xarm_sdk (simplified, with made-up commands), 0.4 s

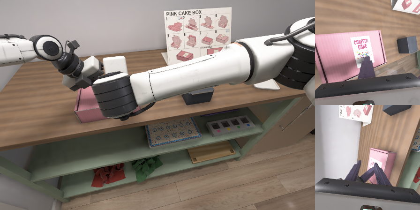R 542 119 1055, 84 20 -50, -49 -12 -86, 50. L 590 182 949, 27 -42 -87, 13 -88 47, 0. Base. Head 0 46. Camera 150 0 1342, 70 0 -72, 0 -100 0
right.set_servo_cartesian([541.9, 118.6, 1054.6, -120.2, 0.1, -76.5])
right.set_gripper_position(333)
left.set_servo_cartesian([590.3, 182.4, 949.3, 151.7, -10.4, 14.1])
left.set_gripper_position(0)
base.move(0.0, 0.0, 0.0)
head.move(0.0, 45.9)

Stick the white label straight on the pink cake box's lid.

right.set_servo_cartesian([542.2, 118.4, 1054.3, -120.2, 0.1, -76.5])
left.set_servo_cartesian([579.8, 206.8, 996.5, 151.9, -9.8, 14.0])
left.set_gripper_position(266)
base.move(-0.2, -0.1, 0.0)
